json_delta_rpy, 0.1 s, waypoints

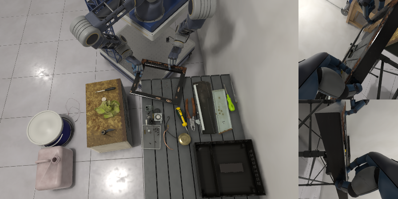R 306 -374 518, 51 -52 -68, 86 32 40, 10, tips 15 26 104, 15 59 105, 6 38 53, -8 37 47. L 419 -199 515, 29 -43 -86, -22 84 -49, 16, tips 13 -20 104, 12 -59 105, 6 -38 53, -9 -36 47. Camera 793 -726 1507, -30 26 -92, 74 67 -5

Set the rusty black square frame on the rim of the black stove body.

{"right": {"position": {"x": 0.1, "y": -0.5, "z": 31.5}, "rotation": {"roll": 0.2, "pitch": -0.3, "yaw": -0.2}, "grip": 0.00, "thumb": {"thumb_x": 7.2, "thumb_y": 28.1, "thumb_z": -13.1}, "index": {"index_x": 2.4, "index_y": -28.5, "index_z": -12.0}, "middle": {"middle_x": 0.0, "middle_y": 0.0, "middle_z": -0.1}, "ring": {"ring_x": 0.0, "ring_y": 0.1, "ring_z": 0.0}}, "left": {"position": {"x": 0.3, "y": -0.5, "z": 26.6}, "rotation": {"roll": -0.2, "pitch": 0.2, "yaw": 0.3}, "grip": 0.00, "thumb": {"thumb_x": 3.4, "thumb_y": -30.4, "thumb_z": -12.0}, "index": {"index_x": 6.1, "index_y": 31.4, "index_z": -13.8}, "middle": {"middle_x": 0.0, "middle_y": 0.0, "middle_z": -0.1}, "ring": {"ring_x": 0.0, "ring_y": 0.0, "ring_z": -0.1}}}
